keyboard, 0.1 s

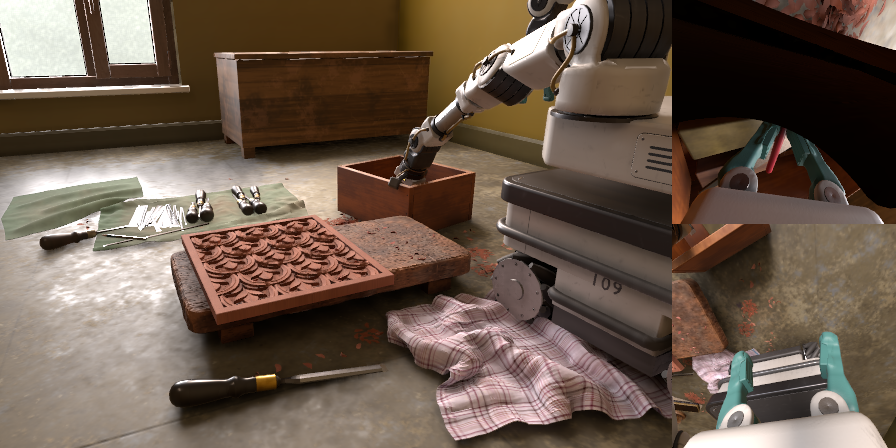R 446 110 1117, 0 100 0, 88 0 47, 72. L 173 388 1256, -23 88 41, -55 -46 69, 8. Camera 457, 0 35 94, 100 1 0

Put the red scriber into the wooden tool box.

L> f3 x2
